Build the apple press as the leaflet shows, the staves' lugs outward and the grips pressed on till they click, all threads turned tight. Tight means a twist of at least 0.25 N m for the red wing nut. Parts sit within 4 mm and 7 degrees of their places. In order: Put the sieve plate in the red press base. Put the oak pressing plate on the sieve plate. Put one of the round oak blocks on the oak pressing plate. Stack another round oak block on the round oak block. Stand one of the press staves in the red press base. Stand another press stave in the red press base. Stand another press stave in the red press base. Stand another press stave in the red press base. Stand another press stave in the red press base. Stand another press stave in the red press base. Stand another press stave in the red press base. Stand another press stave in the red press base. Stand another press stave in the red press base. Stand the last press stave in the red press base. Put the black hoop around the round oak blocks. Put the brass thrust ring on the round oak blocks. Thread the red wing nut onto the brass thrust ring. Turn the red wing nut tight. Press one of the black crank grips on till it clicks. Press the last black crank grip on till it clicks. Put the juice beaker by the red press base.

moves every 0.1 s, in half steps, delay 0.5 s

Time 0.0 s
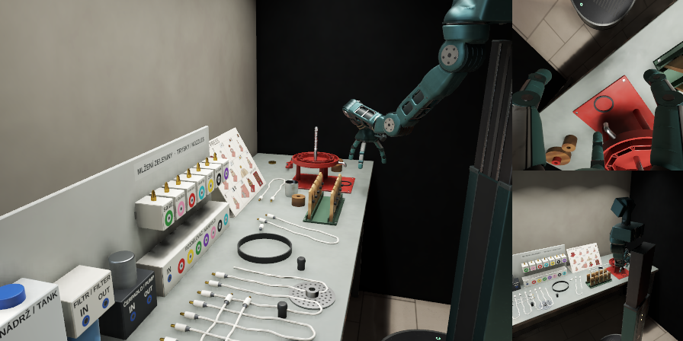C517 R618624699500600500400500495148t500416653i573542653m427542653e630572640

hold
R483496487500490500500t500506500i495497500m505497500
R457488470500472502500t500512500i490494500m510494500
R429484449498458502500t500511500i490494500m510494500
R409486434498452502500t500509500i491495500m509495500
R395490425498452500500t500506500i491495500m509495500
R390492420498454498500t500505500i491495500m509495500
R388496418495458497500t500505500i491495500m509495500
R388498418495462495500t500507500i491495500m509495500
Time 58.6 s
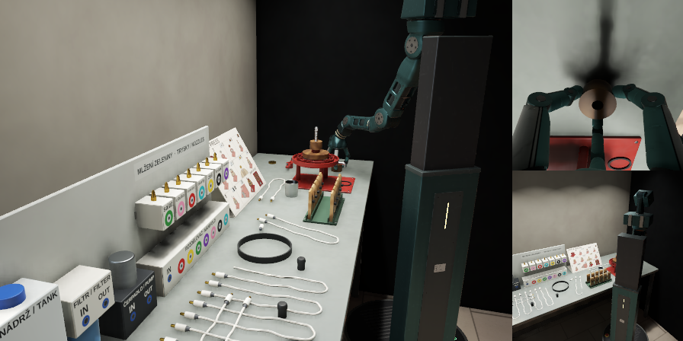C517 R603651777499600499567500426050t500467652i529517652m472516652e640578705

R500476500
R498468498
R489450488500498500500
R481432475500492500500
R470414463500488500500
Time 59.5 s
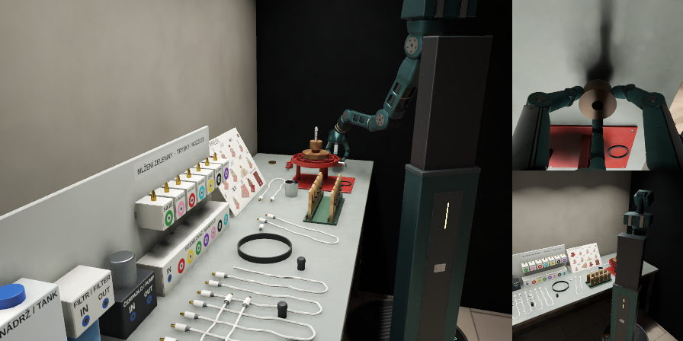C517 R601640774499600500569500427049t500467652i529517652m472516652e641579701

R451388440498486500500
R451390438498484500500
R449394434500482500500
R449400430500478500500
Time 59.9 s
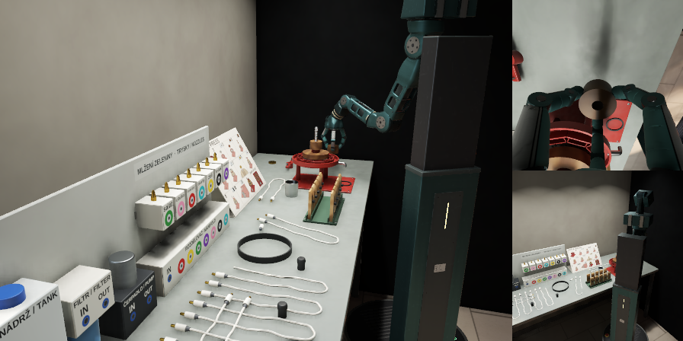C517 R593619764499600501575501434049t500467652i529517652m472516652e639581698

R447408426498474500500
R449424426496470500500
R451440426498466498500
R457464434498464498500
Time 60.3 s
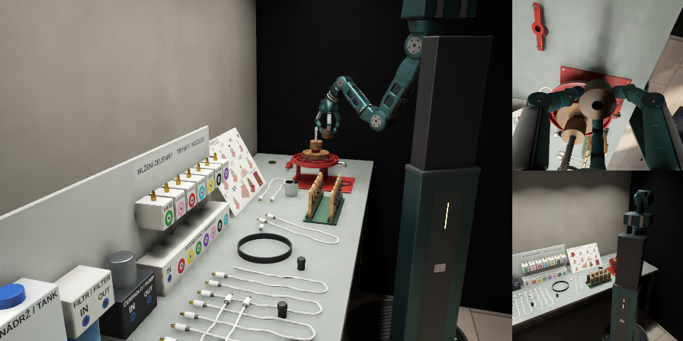C517 R583596752499600501582502443049t500467652i529517652m472516652e631578699

R465484444498466498500
R478496465498476500500
R489498484498488500500
R498498496498496500500
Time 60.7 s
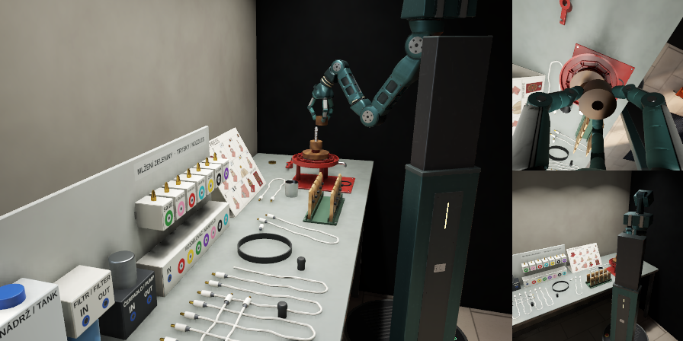C517 R573581736499600500592501460049t500467652i529517652m472516652e621573700

hold
hold
R500508496
R500516494
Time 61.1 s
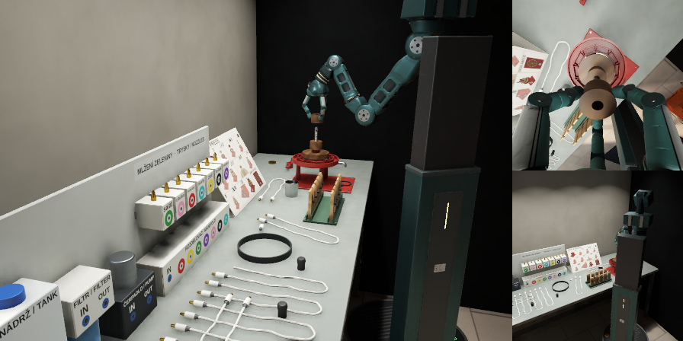C517 R568578728500600500597500477049t500467652i529517652m472516652e618572699

R500520494
R500518498
R500514500
R500510502
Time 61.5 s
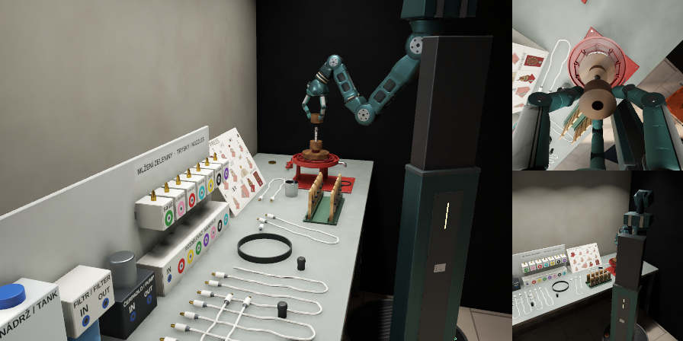C517 R568579728500600499597500478049t500467652i529517652m472516652e618572698

R500512502
R500516500
R502518500
R500518500
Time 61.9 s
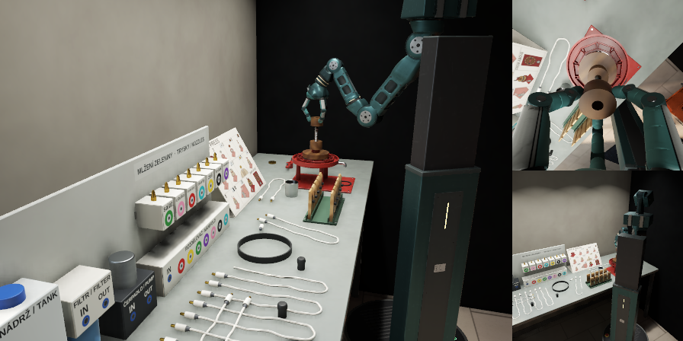C517 R568583727500600499597500478049t500467652i529517652m472516652e620574697

R500522498
R500530498
R502540500
R502548500
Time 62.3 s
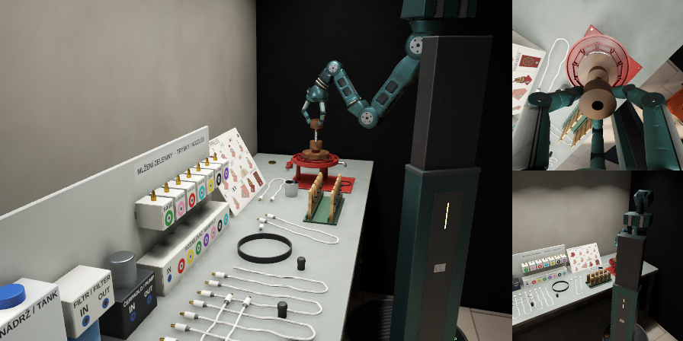C517 R568586728500600499597500478049t500467652i529517652m472516652e621575695

R502542498
R502532498
R502522498
R500518500
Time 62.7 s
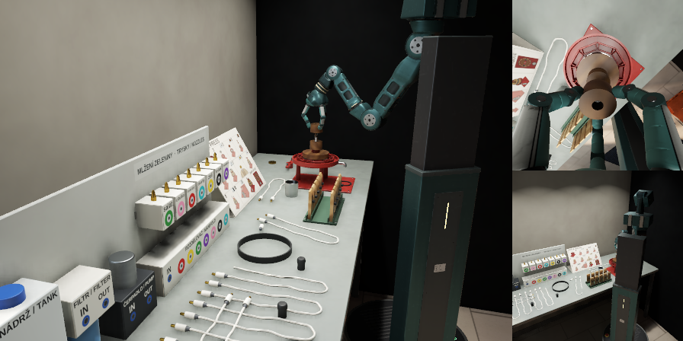C517 R568592728500600499597500478049t500467652i529517652m472516652e624577693

R500512498
R500508498t500512496i485491494m515492494
Rt500504499i495497499m505497499
R502504500t500499500i501500500m499500500
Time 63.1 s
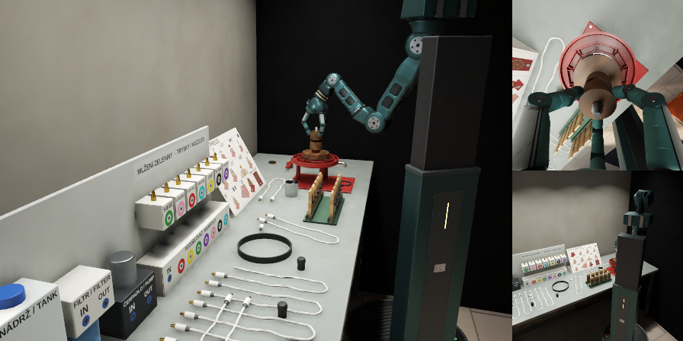C517 R568599728500600499597500478049t500467652i529517652m472516652e627580691

Rt500499500
R500504500500500500500t500498500i501501500m499501500
R500502500t500498500i502501500m498501500
Rt500495500i505503500m494503500
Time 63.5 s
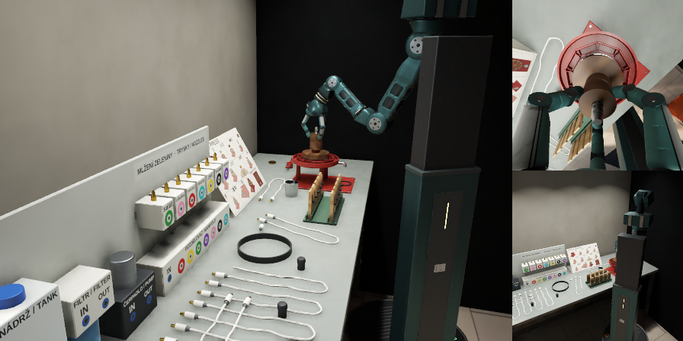C517 R568600727500600499597500478050t500466652i529517652m472516652e628580690

Rt500495500
hold
hold
hold
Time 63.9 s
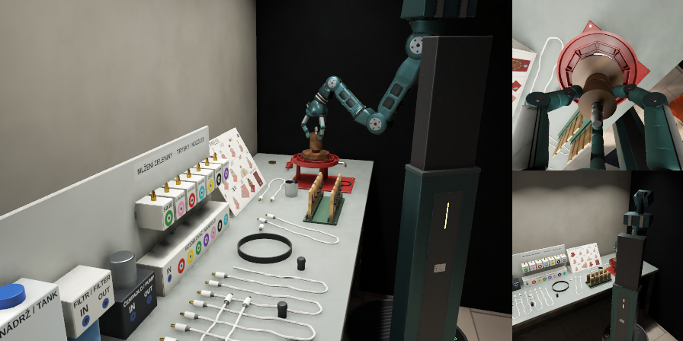C517 R568601727500600499597500478055t500464652i531518652m470517652e628580690

hold
R500490500
R500482500
R500470500
R500462500
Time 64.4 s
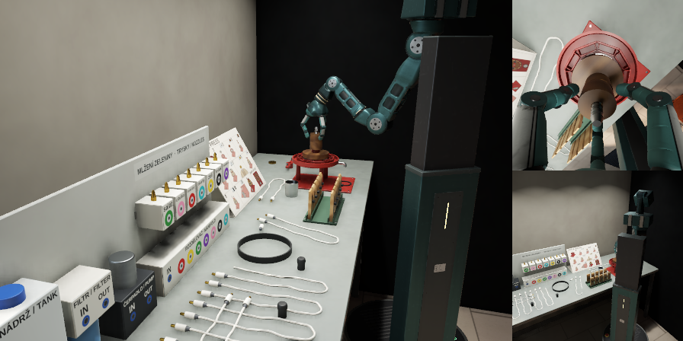C517 R568601727500600499597500478065t500459652i535520652m465520652e628580690

R500444500
R502434494500498500500t500502500i498499500m502499500
R505442470500486500500t500508500i493496500m507496500
R509464440500470500500t500511500i490494500m510494500
R512490409502452500500t500511500i490494500m510494500
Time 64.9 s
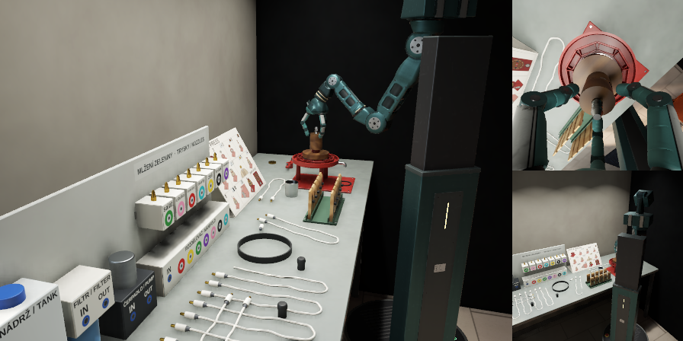C517 R568597727500600499597500478065t500459652i535520652m465520652e626579692

R511510389502440500500t500501500i499500500m501500500
R510528377504430500500t500505499i494497498m506496498
R512538371504426502500t500502500i499499500m501499500
R512546371504422502500t500504501i497498501m503498501
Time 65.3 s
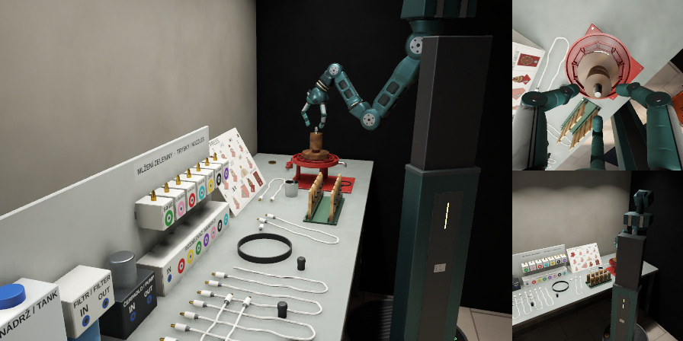C517 R569585722499600500599501487053t500466652i530517652m470517652e622576693

R514550371506418502500t500503500i498499501m502499501
R514556371506416502500t500504499i496497499m504497499
R514558373506414504500t500511496i487492494m513492494
R514562375506414502500t500501499i498499499m502499499
